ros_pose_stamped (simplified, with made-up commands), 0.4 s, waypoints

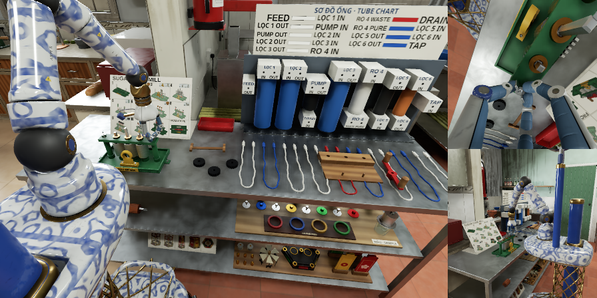R 434 -68 132, 0 -1 -100, 100 2 0, 12, tips 0 -17 146, 10 3 144, -5 14 143. Base. Camera -315 -447 649, 80 9 -59, 11 -99 0
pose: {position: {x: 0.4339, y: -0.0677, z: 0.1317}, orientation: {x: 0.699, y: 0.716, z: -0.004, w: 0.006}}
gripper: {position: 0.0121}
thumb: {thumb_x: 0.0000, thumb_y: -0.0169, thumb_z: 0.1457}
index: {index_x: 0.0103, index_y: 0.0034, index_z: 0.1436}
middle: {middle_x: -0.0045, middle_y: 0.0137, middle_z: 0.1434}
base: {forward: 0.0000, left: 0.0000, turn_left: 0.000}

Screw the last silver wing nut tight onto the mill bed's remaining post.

pose: {position: {x: 0.4323, y: -0.0690, z: 0.1324}, orientation: {x: 0.586, y: 0.810, z: -0.004, w: 0.005}}
gripper: {position: 0.0110}
thumb: {thumb_x: 0.0000, thumb_y: -0.0178, thumb_z: 0.1457}
index: {index_x: 0.0113, index_y: 0.0038, index_z: 0.1438}
middle: {middle_x: -0.0047, middle_y: 0.0146, middle_z: 0.1435}
base: {forward: -0.0001, left: 0.0001, turn_left: 0.000}
